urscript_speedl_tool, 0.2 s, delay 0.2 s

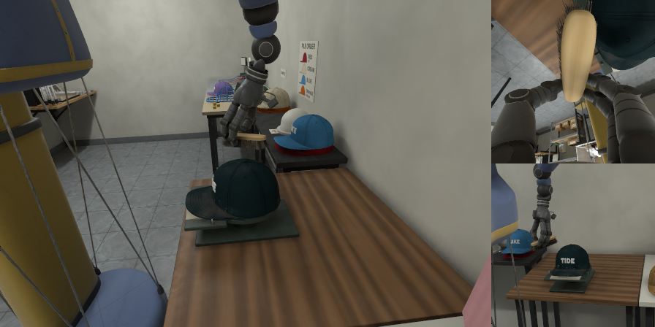R -38 265 769, -35 94 7, -50 -13 -85, 31, tips 0 -26 176, 15 27 177, -15 27 178. Base. Camera 469, -1 42 91, 100 3 0

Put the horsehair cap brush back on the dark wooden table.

speedl(in_tool([0.113, -0.066, 0.141, 0.00, -0.19, -0.48]), a=5)
rq_move(228)
set_thumb([0.000, 0.000, 0.000])
set_index([0.000, 0.000, 0.000])
set_middle([0.000, 0.000, 0.000])
set_base([0.000, 0.000, 0.00])
